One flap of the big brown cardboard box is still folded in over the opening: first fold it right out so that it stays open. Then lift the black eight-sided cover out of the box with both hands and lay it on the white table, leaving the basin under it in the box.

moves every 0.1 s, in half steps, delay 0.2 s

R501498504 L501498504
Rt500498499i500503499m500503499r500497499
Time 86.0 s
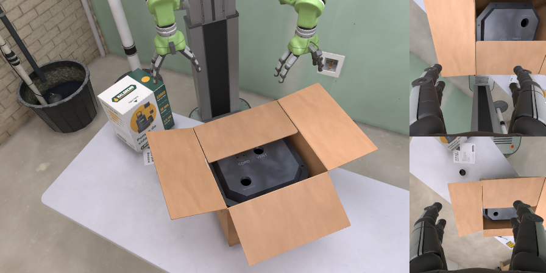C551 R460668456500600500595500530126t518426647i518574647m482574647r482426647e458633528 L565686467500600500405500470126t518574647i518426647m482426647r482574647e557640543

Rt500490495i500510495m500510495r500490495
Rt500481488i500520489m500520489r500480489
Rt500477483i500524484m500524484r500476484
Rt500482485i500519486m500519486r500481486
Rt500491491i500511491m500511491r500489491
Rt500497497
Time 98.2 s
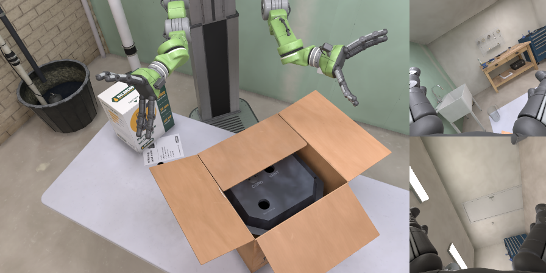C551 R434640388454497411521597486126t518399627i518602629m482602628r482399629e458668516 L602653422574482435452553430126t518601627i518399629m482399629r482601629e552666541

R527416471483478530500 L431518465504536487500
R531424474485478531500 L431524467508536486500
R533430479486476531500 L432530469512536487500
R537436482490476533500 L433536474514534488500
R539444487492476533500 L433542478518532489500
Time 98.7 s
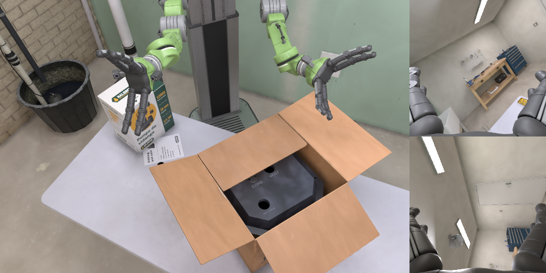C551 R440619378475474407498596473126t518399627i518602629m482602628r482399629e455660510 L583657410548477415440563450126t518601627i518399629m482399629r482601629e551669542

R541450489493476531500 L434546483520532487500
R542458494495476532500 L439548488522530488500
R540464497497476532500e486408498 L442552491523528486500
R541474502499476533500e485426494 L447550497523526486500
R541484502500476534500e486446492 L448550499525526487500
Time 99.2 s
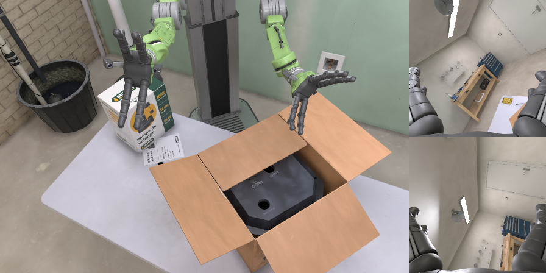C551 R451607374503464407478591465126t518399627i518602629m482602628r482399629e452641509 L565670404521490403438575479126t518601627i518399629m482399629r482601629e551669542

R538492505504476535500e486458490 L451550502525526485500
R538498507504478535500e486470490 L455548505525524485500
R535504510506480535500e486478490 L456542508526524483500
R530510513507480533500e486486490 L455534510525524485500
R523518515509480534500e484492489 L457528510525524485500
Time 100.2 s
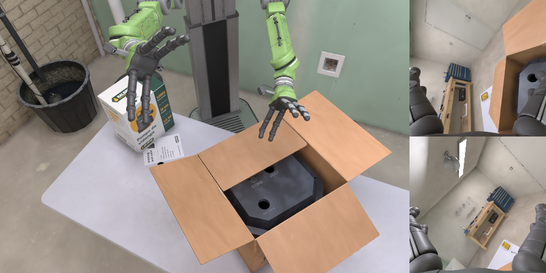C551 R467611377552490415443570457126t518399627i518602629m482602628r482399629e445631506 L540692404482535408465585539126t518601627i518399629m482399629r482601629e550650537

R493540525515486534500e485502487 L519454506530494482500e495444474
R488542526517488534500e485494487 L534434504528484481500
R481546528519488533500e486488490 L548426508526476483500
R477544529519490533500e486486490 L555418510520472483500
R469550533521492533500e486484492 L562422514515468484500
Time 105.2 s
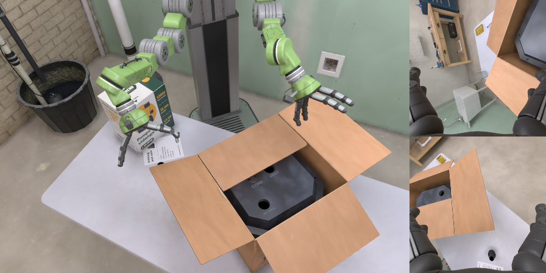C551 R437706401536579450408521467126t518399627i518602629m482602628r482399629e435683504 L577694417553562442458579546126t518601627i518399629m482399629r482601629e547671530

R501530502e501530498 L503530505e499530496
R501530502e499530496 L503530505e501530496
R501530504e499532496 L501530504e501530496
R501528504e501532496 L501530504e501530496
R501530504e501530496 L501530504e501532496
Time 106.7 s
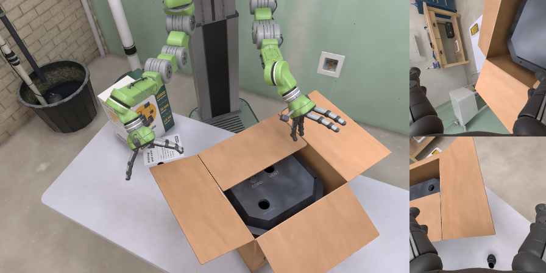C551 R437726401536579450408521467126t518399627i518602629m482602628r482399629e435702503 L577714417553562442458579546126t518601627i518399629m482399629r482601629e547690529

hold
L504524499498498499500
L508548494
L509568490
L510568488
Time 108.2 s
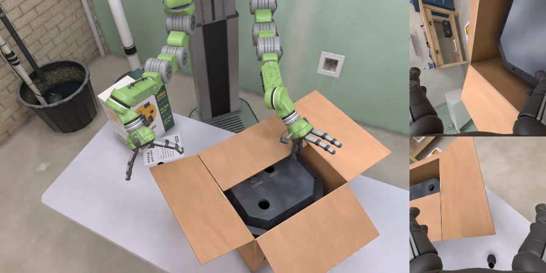C551 R437726401536579450408521467126t518399627i518602629m482602628r482399629e435703503 L579738414554561442458579544126t518600627i518399629m482399629r482598632e547704528

L495430517r500505496
L491420522r500507495
L485410535t500499500r500508493
L478406548r500509492
L470412564r500510490
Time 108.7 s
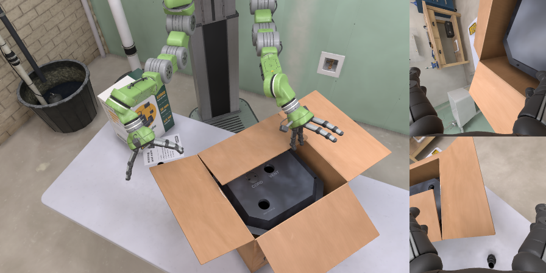C551 R437726401536579450408521467126t518399627i518602629m482602628r482399629e435703503 L577721417554561442458580544126t518602627i518399629m482399629r482598633e546697531

L463420577r500512488
L457436587502500501500t500502499r500515485
L453452595501500498500r500518481
L447468601501500496500t500507495r500521477
L443474602t500508494r500522475
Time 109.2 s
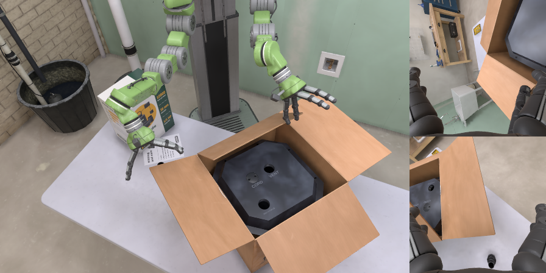C551 R437726401536579450408521467126t518399627i518602629m482602628r482399629e435703503 L568699433554559440459581542126t519596631i518399629m482399629r482591639e542696542

R499498502 L439482601501498498500t500509493r500520475
L437492600501498498500r500517478
R500500500 L441498601499498496500t500506494r500505493
L447510601497498495500t500503497r500497502
L451526600495496496500t500501498r500494505
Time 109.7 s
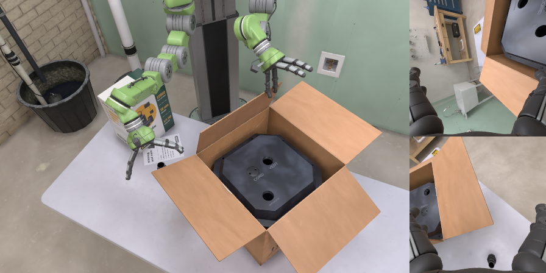C551 R437726402536579450408521467126t518399627i518602629m482602628r482399629e435702503 L553692458555557439461582542126t518601628i518399629m482399629r482609622e535703558

R505496506 L455546595497496497500t500500499r500496503
L458568584499498498500r500499500
L461582574499498498500
L467596561
L476604547
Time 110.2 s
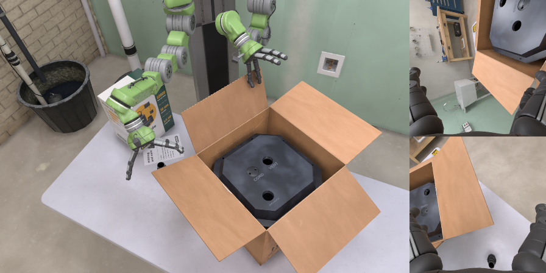C551 R438726402536579450408521467126t518399627i518602629m482602628r482399629e435702503 L541703481557553437464585538126t518600627i518399629m482399629r482599632e531724572

L487612530
L495614515r500505494
L505614497r500505493
L512612481r500506492
L520608468r500506491
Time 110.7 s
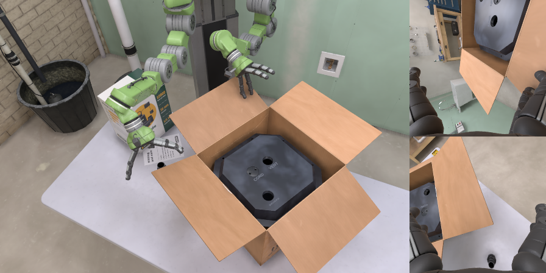C551 R437726402536579450408521467126t518399627i518602629m482602628r482399629e435702503 L536730489558553438464585538126t518600628i518399629m482399629r482598633e535739584

R502498501 L524598461r500505490
L528584456r500506489
L528568454r500505493
L528552454t500502499r500501498
L528542456r500499500
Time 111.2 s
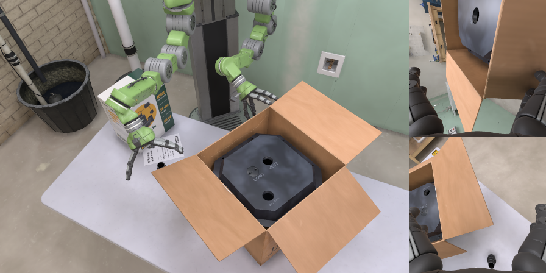C551 R437726401536579450408521467126t518399627i518602629m482602628r482399629e435702503 L541755480558553439464585538126t518600627i518399629m482399629r482603629e538746583

L523532465
Lr500501498
R502500499 L509508492t502500500r500502496
Lr500502495
R505496506 L507500498r500502494
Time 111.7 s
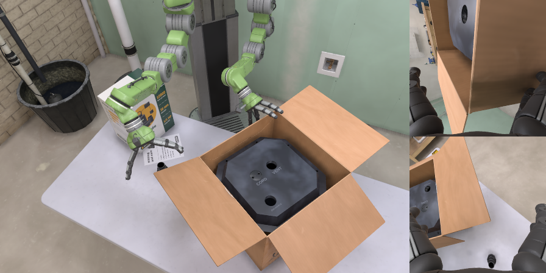C551 R438726401536579450408521467126t518399627i518602629m482602628r482399629e435702503 L545761473556556439462583541126t517602627i518399629m482399629r482601631e538747580

R523490507499494502500 L504474499t502500500r500502493
R543480509499490502500 L502442501t502499500r500504491
R561474512500484500500 L499410502492498498500r500505492
R572478517500482500500 L498392506494500500500r500502497
R580486519500480500500 L499384504495500503500t499501500r500500499
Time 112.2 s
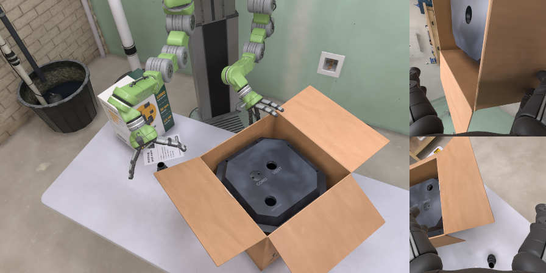C551 R443724402537579451409520463126t518399627i518602629m482602628r482399629e438701503 L545754473557554439463584540126t520601627i518399629m482399629r482602629e538744578

R584494519500478500500e520496497 L501384496496502505500r500500499e486464456
R587504517500476500500e533506495 L508390479497502512500
R587508517500476500500e533512495 L513400462497504518500r500503497e495466467
R587512517500478500500 L523424442495506525500
R586518519500478500500 L529456429492508533500
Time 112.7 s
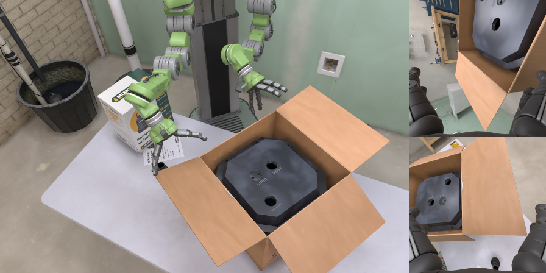C551 R464722407546579459418520446126t518399627i518602629m482602628r482399629e446702503 L545726470553555436458583537126t519601627i518399629m482399629r482599632e535733568

R586518519500478500500 L532480422491510537500
R584524519501478498500 L532504420491512537500
R583526516501478498500 L532516420489512536500
R580530518500478500500 L530524419489510538500
R578534517500480500500 L530534419489510538500
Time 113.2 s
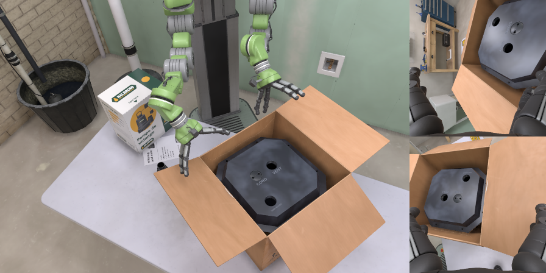C551 R486727411553579469430520431126t518399627i518602629m482602628r482399629e455706503 L552719450530564429439570536126t519601627i518399629m482399629r482599632e543725555

R578536517500482500500 L533542418491510539500
R575538516500484500500 L533554416491510537500
R570540517500484500500 L533560418490510535500
R561540514500486500500e527522493 L530564428489510530500e525504478
R550536513500490500500 L525562437491508524500
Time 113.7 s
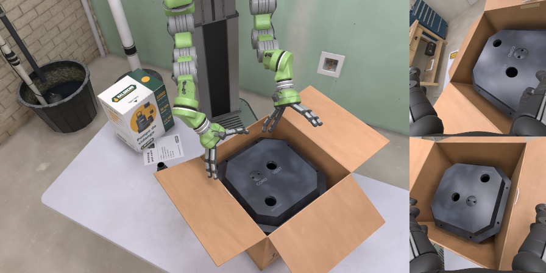C551 R506737416557579478443520420126t518399627i518602629m482602628r482399629e464710503 L559729428503563423422550537126t519601627i518399629m482399629r482599632e554723545

R541530510500492500500 L519556451494506519500
R531524509500494500500 L514544467496502513500
R517514507 L506528485498500508500
L503512497
Le503514497
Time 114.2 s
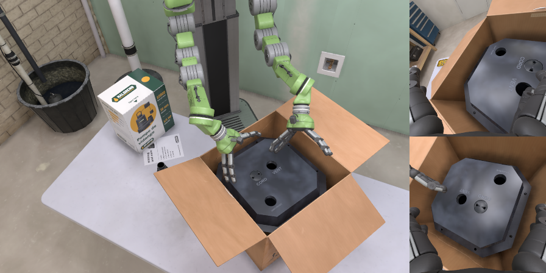C551 R517746418558579483449520416126t518399627i518602629m482602628r482399629e468714503 L565742414489559420416538539126t519601627i518399629m482399629r482599632e560722540

hold
hold
hold
hold
L498500501
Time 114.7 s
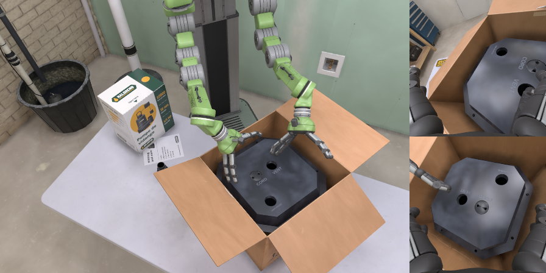C551 R517746418559579483449520416126t518399627i518602629m482602628r482399629e468714503 L565743414489558420416537539126t519601627i518399629m482399629r482599632e560723539

R499496504
hold
hold
hold
R501524502 L496518501
R502552501 L492540498500502500500
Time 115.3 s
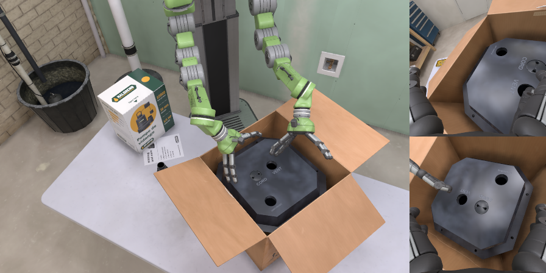C551 R517746418559579483449520416126t518399627i518602629m482602628r482399629e468714503 L564743414489558420416537539126t519601627i518399629m482399629r482599632e560723539

R502572501501498498500 L488556497
R502574501 L489554495
R501570502 L488550497
R503562503 L488542499
R503550505 L488536499
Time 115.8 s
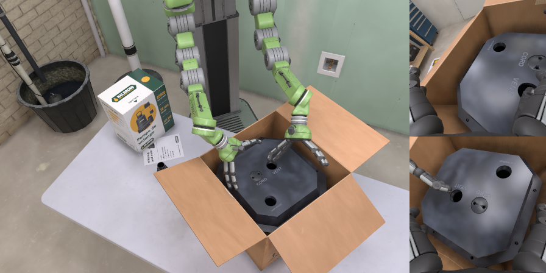C551 R518761417560579484450521416126t518399627i518602629m482602628r482399629e468722504 L562755412488559420416537540126t519601627i518399629m482399629r482599632e559727539

R503542505 L490530499
R501532504 L492522498
R501524504 L494518500499500502500
R508514507 L492506498499500504500
R516506511498498499500 L490498497498498506500
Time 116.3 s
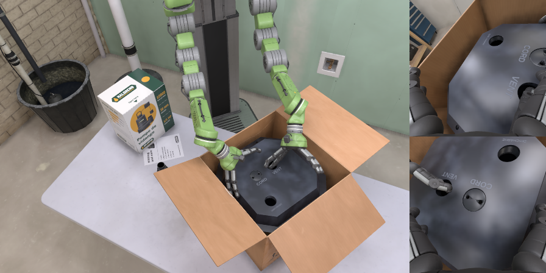C551 R518773418559579484450520416126t518399627i518602629m482602628r482399629e468726504 L559763411488558420416537540126t519601627i518399629m482399629r482599632e558730538

R521502514499496498500 L488492492498496508500r500506494
R525502516r500498499 L484488489499494510500r500506493
R527502514501494498500m500497503 L481482488498492514500r500507492
R529502515501492498500i500496503m500496503 L477476487495488517500r500507491
R530502517i500495504m500494504 L477470487493486517500r500508489
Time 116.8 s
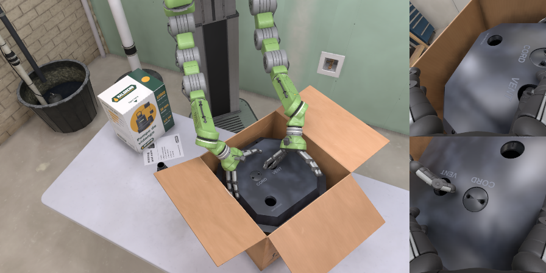C551 R520774418560578483450520416126t518399627i518605626m482606626r482397628e468728505 L559764410486559421416535541126t519601627i518399629m482399629r482599632e558728537

R530504519501492496500m500493505r500501500 L475468486493484517500r500509487
R530504519i500494505m500494505 L477470487495482517500r500511485
Rm500493505 Lr500513483
Ri500493505 Lr500514481
Rm500492506 Lr500513482
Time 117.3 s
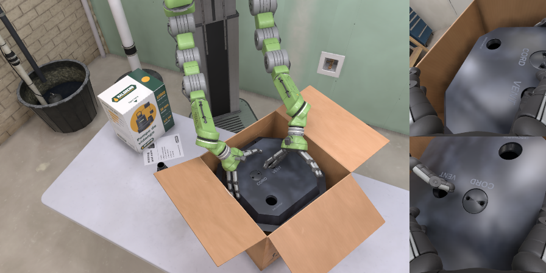C551 R520774418560578483451520415126t518399627i518605626m482605626r482399629e468727505 L559763409483558420416534543126t519601627i518399629m482399629r482601630e559727536

Ri500492506m500492506r500498499 L473486492r500512483
R524504518501494498500m500492506 L477496499499482512500r500511483
R518506518502496499500m500491506r500499499 L482508505498484506500r500510484
R511506514502496501500i500492505m500491506 L488518511499486502500r500510484
R504508507502498501500i500492505m500491506 L496524513502488501500r500510484
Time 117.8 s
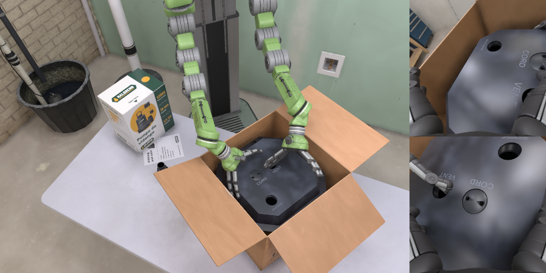C551 R520774418560578482450519416126t518399627i518604627m482604627r482397628e468728506 L559761409482557420417535544126t519601627i518399629m482399629r482604627e559727536

R501506504 L501516511500488500500r500509485
R500506506i500495503 L502508507r500508487
R502506507i500497502m500496502 L498508506499492502500r500507487
Ri500499501m500498501 Lr500507488
R510508509i500500501m500499501 L489502501499496504500r500506488
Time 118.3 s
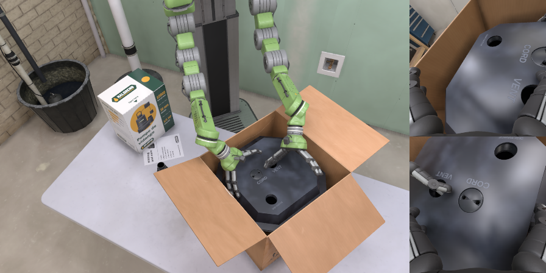C551 R519774418559579482449519416126t518399627i518598631m482598631r482398628e468728506 L560764411486558420417537541126t519601627i518399629m482399629r482608623e558730538

R517508513503496497500i500501500m500501500 L482504497500494506500r500506488
R522510517503494497500 L477504493499494510500r500506488
R524510518i500497502m500498502 L471502491499492512500r500506488
R528510519503492497500 L469500491498490514500r500507488
R532512520m500494505 L467498490497486516500r500507488
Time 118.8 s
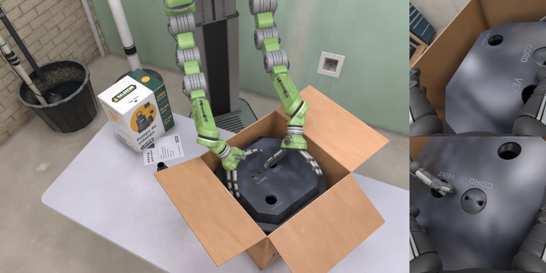C551 R520774419559579482450519416126t518399627i518604627m482604627r482398629e469728506 L559765410485558420416535541126t519601627i518399629m482399629r482608623e559729537

R534512520502490494500i500494505 L467494490495482515500r500507487
Ri500493505m500492506 L468488488495480517500r500508487
R534510520 L468484488r500508486
R534508520i500492506m500491507 L469476486495476517500r500508486
R535504523i500491506m500491507 L468468488r500508486
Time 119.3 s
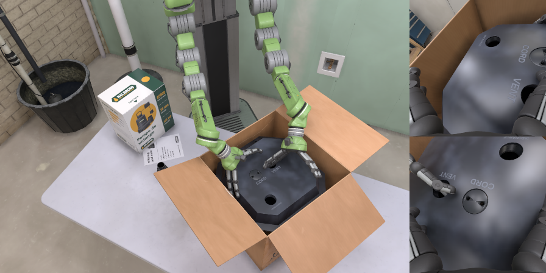C551 R520774419560578482450519416126t518399627i518605626m482605626r482398629e468728506 L558765410481558421417533544126t519601627i518399629m482399629r482607625e560729537

R534496525m500490507 L468460488r500508486
R536490525i500491507m500490508 L468454488r500508486
R536490525i500490507m500489508 L470454489r500508486
R537494523 L470462489r500507487
Ri500489507m500488508 L469470486496476513500r500507487
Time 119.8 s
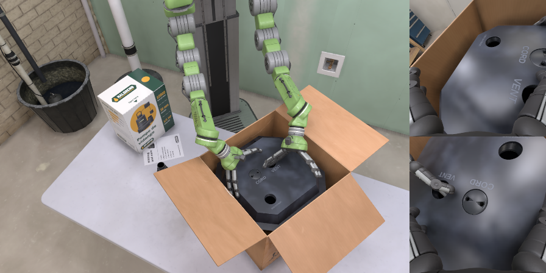C551 R519772419560578483450520416126t518399627i518605627m482605626r482398629e468728506 L558763410480557420416532544126t519601627i518399629m482399629r482608623e560729537

Ri500489507m500488508 L469474486r500507488
Rm500488508 Lr500506489
Rm500488508 Lr500504490
R537504523 Lr500503492
Ri500491506 Lr500502493
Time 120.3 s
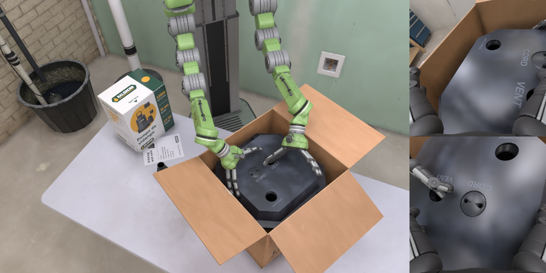C551 R519771419561578483451521416126t518399627i518602629m482603628r482397628e468727506 L558761410480557420415531544126t519601627i518399629m482399629r482613618e560728537

Lr500502493
R534500525 Lr500502494
R532498526500490500500m500488508 L472478490495474509500r500502494
R529496527500488500500 L474476490r500502494
R525494528498488499500i500491506 L476476491495472511500r500502494
R525492528498488499500i500491506e512508501 L478476489495472511500r500502494e474492496
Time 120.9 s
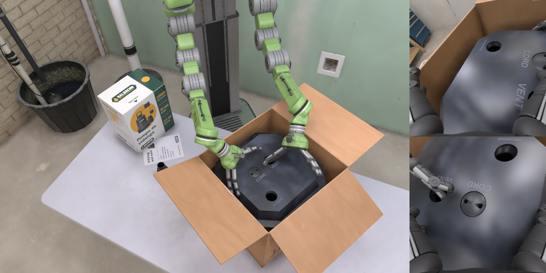C551 R519771419561578485452521415126t518399627i518602628m482603628r482398629e468727506 L559761410481557420415531543126t519601627i518399629m482399629r482613617e560728538

R523494528e513504500 L478476489495472509500r500502494e473496494
R524496524500490500500m500487509 Lr500501494e473496492
Lr500501494
Lr500501494
Rm500486509 Lr500501494
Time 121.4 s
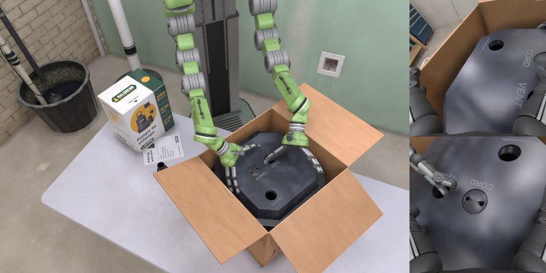C551 R519770421560578486453520414126t518399627i518603628m482603627r482398629e468727506 L559760411482558420414530541126t519601627i518399629m482399629r482614617e559729538

Ri500489507 Lr500501494
Lr500501494
Rr500499499 Lr500501495
Rm500485509 Lr500501495
Rm500485510 Lr500501495
Lr500501495
Ri500488508 Lr500501495
Rm500485510 Lr500501495
Lr500501495
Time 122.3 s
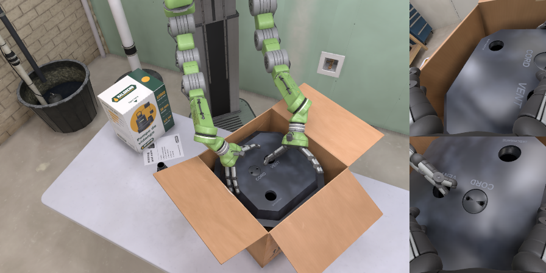C551 R519770421560579486453521414126t518399627i518603628m482603628r482398629e468727506 L559760411482558420414530541126t519601627i518399629m482399629r482614617e559729538

Rm500484510 Lr500501495
Rr500498499 Lr500501495
L475480484r500501495
R527506521 L477486485r500501495
R528510519r500502501 L478492483r500501495
R528514519i500487508m500484510 L476500482r500501495
